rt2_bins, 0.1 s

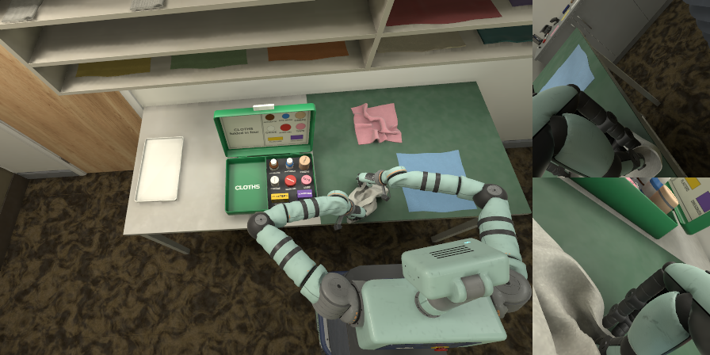R 547 11 14, 1 1 -100, 54 84 2, 7, tips 12 19 104, 18 39 105, 3 38 105. L 387 73 58, 0 0 -100, 0 100 0, 0, tips 13 -26 104, 17 -37 104, 3 -37 105. Base. Camera 94 363 1209, 40 5 -92, -3 -100 -7

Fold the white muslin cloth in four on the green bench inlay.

0 128 128 128 128 128 128 255 129 136 124 127 123 125 128 125 126 128 128 128 128 128 128 255 128 128 128 128 128 128 128 128 128 128 128 128
